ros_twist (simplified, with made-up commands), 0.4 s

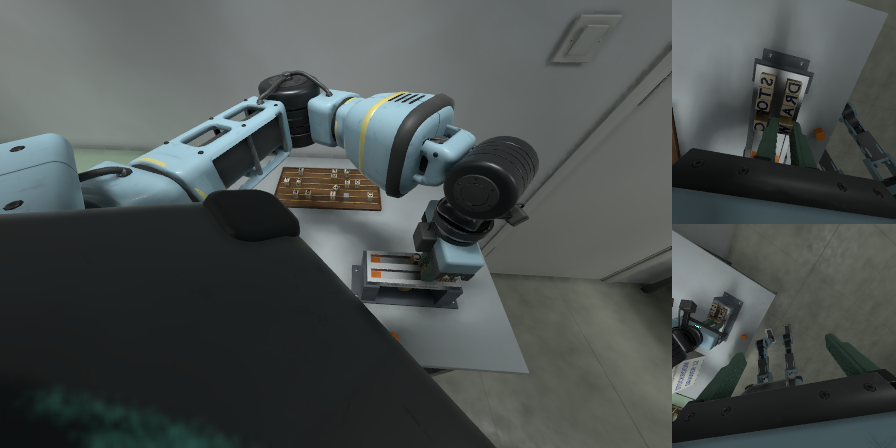R 402 -158 394, 0 0 -100, 0 -100 0, 110. L 420 96 113, 0 0 -100, -70 -72 0, 17. Base. Head 50 51. Camera 172 58 479, 41 48 -78, 76 -65 0

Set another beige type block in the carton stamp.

right_twist: {linear: {x: 0.000, y: 0.000, z: 0.000}, angular: {x: 0.00, y: 0.00, z: 0.00}}
right_gripper: {position: 0.110}
left_twist: {linear: {x: 0.003, y: -0.004, z: -0.022}, angular: {x: 0.00, y: 0.00, z: 0.00}}
left_gripper: {position: 0.000}
cmd_vel: {linear: {x: 0.000, y: 0.000}, angular: {z: 0.000}}
head: {pan: 0.00, tilt: 0.00}
